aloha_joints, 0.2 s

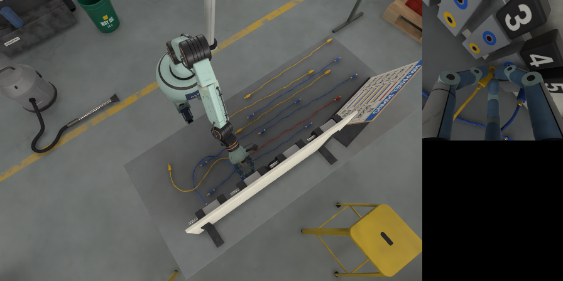R joints 9 31 106 -28 -23 89, 659 -61 934, 81 5 -58, 27 -92 29, 11, tips 0 -15 146, 10 6 145, -11 8 146. Torso joints 243. Base. Camera 844 -285 2083, -35 13 -93, 54 84 -8
[0.152, 0.545, 1.853, -0.490, -0.406, 1.553, 0.08, 0.000, -0.015, 0.146, 0.010, 0.006, 0.145, -0.011, 0.008, 0.146, 0.243, 0.000, 0.000, 0.000]

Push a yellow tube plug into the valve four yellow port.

[0.152, 0.546, 1.853, -0.492, -0.407, 1.554, 0.16, 0.000, -0.020, 0.147, 0.017, 0.010, 0.146, -0.018, 0.010, 0.147, 0.243, 0.000, 0.000, 0.000]
